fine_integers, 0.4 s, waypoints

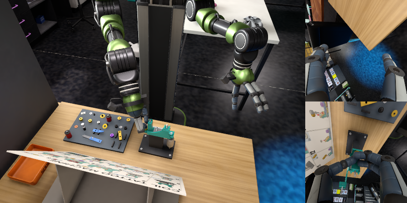R 544 55 977, -2 26 -97, -96 -27 -5, 0, tips 0 -8 130, 12 2 129, -12 9 132. L 413 404 1009, 61 33 -72, -63 -34 -70, 126, tips 0 75 145, 12 -74 147, -12 -74 147. Base. Camera 952 165 1533, -68 -13 -72, -20 98 1
54389,5525,97659,-23456,17709,2589,0,0,-776,12998,1151,240,12858,-1152,949,13161,41300,40351,100852,-20916,12435,-5000,12610,0,7517,14543,1151,-7405,14655,-1152,-7405,14655,0,0,0

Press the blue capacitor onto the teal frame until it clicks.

54265,5432,97130,-22976,17213,2395,0,0,323,12298,1152,-258,12559,-1151,-402,12312,41295,40360,100859,-20915,12436,-4995,12610,0,7519,14543,1151,-7410,14652,-1151,-7410,14652,-2,-1,1
